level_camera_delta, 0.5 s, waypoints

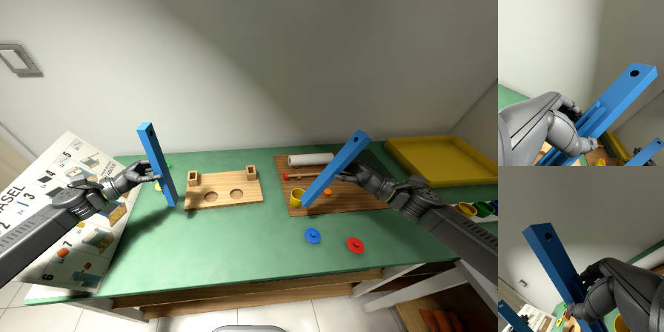R 241 374 355, -100 1 1, 1 0 100, 31, tips 13 19 104, 19 63 106, 3 62 105, -10 60 102, -23 58 92. L -243 378 356, 100 0 0, 0 0 -100, 30, tips 15 -16 105, 17 -60 106, 3 -59 105, -10 -58 102, -23 -57 92. Base. Head 0 45. Camera 625, 0 71 71, 100 -1 0

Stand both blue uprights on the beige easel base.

R506501499500500501485t501521493i500489498m501491497r500499500l500500500 L506498499500500500485t501474493i501512498m500509498r500502500l500499500 B501511503 E499500
